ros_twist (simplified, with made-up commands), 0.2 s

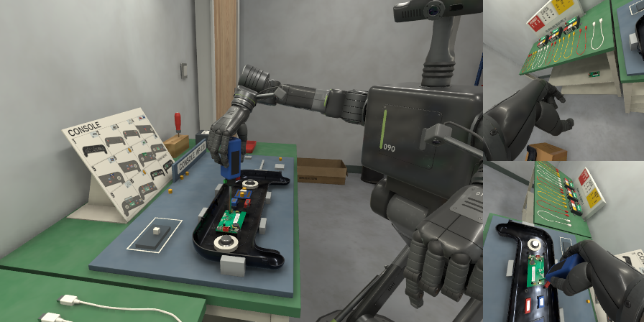R 485 -188 191, -1 -2 -100, 91 41 -2, 34, tips 23 22 124, 20 73 126, 3 70 124, -13 67 122, -28 68 109. L 423 311 167, -1 0 -100, -100 0 1, 24, tips 15 -20 125, 15 -74 126, 6 -44 74, -10 -40 66, -21 -39 59. Base. Camera 755 470 428, -39 -86 -32, -91 41 1

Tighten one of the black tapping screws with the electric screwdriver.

right_twist: {linear: {x: 0.000, y: 0.000, z: 0.002}, angular: {x: 0.00, y: 0.00, z: 0.00}}
right_gripper: {position: 0.020}
right_thumb: {thumb_x: -0.005, thumb_y: -0.001, thumb_z: -0.001}
right_index: {index_x: 0.000, index_y: 0.000, index_z: 0.000}
right_middle: {middle_x: 0.000, middle_y: 0.000, middle_z: 0.000}
right_ring: {ring_x: 0.001, ring_y: -0.005, ring_z: -0.002}
right_little: {little_x: 0.000, little_y: 0.000, little_z: 0.000}
left_twist: {linear: {x: 0.000, y: 0.000, z: 0.000}, angular: {x: 0.00, y: 0.00, z: 0.00}}
left_gripper: {position: 0.025}
left_thumb: {thumb_x: 0.000, thumb_y: 0.000, thumb_z: 0.000}
left_index: {index_x: 0.000, index_y: 0.000, index_z: 0.000}
left_middle: {middle_x: 0.000, middle_y: 0.000, middle_z: 0.000}
left_ring: {ring_x: 0.000, ring_y: 0.000, ring_z: 0.000}
left_little: {little_x: 0.000, little_y: 0.000, little_z: 0.000}
cmd_vel: {linear: {x: 0.000, y: 0.000}, angular: {z: 0.00}}
